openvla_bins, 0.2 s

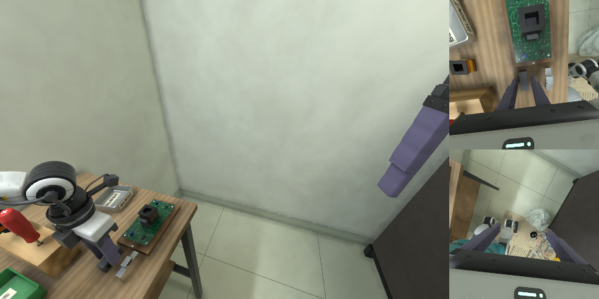R 296 50 229, 0 84 54, 100 2 -4, 128. L -303 275 441, 0 84 55, 95 17 -27, 35. Base. Camera 1323, 0 -84 -54

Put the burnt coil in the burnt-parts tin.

128 128 128 128 128 128 255 128 116 121 128 128 128 70 128 128 128
